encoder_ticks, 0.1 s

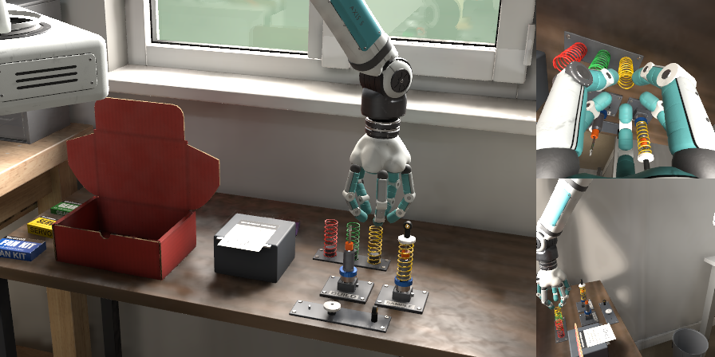R joints 4 75 65 0 39 88, 697 -41 105, 0 0 -100, -3 -100 0, 37, tips 0 -27 147, 25 -8 146, 16 21 147, -15 21 146, -25 -8 146. Torso joints 888. Base. Camera -226 -966 661, 55 75 -36, 81 -59 1
2092,2906,2793,2051,2492,3048,37,0,-27,147,25,-8,146,16,21,147,-15,21,146,-25,-8,146,888,0,0,2048

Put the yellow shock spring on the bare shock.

2088,2936,2766,2038,2489,3062,37,0,-27,147,25,-9,147,16,21,147,-16,21,146,-25,-7,146,888,0,0,2048
